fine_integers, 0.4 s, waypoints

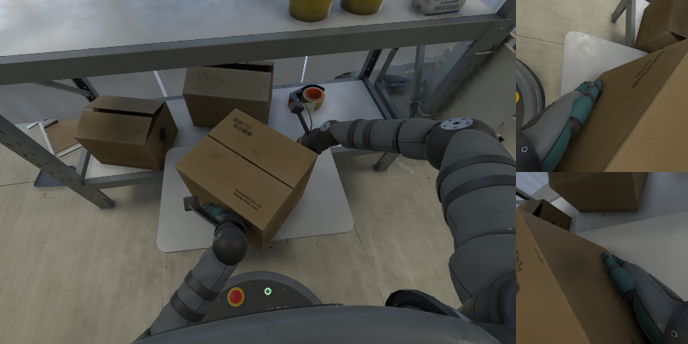R 458 -69 385, -41 83 -38, 72 3 -70, 30, tips 56 103 74, 26 143 98, 4 153 103, -18 145 98, -40 123 85. L 385 6 384, 78 -47 -40, 2 -63 77, 29, tips 56 -104 74, 28 -143 96, 4 -153 102, -18 -144 99, -40 -124 85. Camera 120 -11 959, 50 -8 -86, -15 -99 0
45795,-6878,38547,-16384,-10919,-1682,2961,5551,10343,7450,2638,14290,9788,441,15318,10270,-1769,14494,9761,-3980,12306,8519,38464,635,38381,20797,4934,9970,2920,5585,-10396,7425,2781,-14315,9588,429,-15318,10195,-1772,-14435,9853,-4001,-12353,8476

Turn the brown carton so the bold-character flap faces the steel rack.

46633,-8018,38047,-16224,-11026,-1551,2823,5647,10280,7588,2638,14237,9734,347,15342,10144,-1768,14551,9766,-3986,12266,8462,37209,2345,37881,20926,4712,9843,3001,5620,-10335,7515,2638,-14261,9633,381,-15246,10309,-1782,-14521,9655,-4010,-12272,8576
